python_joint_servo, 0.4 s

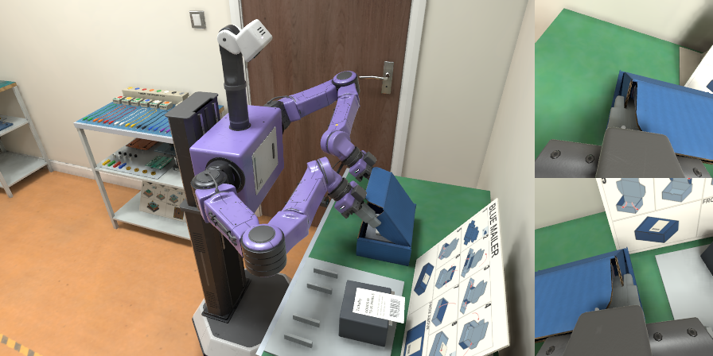R joints 94 44 89 133 -102 -108 128, 493 -96 912, 76 -1 -65, -5 -100 -4, 2. L joints 110 41 74 133 -101 -99 132, 493 92 913, 77 2 -64, 6 -100 4, 2. Torso joints 622. Base. Camera 567 -984 1641, -34 76 -55, 93 36 -7
right.servo_j([1.633, 0.772, 1.547, 2.323, -1.788, -1.892, 2.241])
right.gripper.move(0.002)
left.servo_j([1.917, 0.723, 1.293, 2.320, -1.768, -1.725, 2.308])
left.gripper.move(0.002)
torso.move(0.622)
base.move(0.000, 0.000, 0.000)

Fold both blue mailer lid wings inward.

right.servo_j([1.641, 0.780, 1.549, 2.338, -1.771, -1.905, 2.252])
right.gripper.move(0.020)
left.servo_j([1.926, 0.736, 1.300, 2.332, -1.746, -1.724, 2.297])
left.gripper.move(0.020)
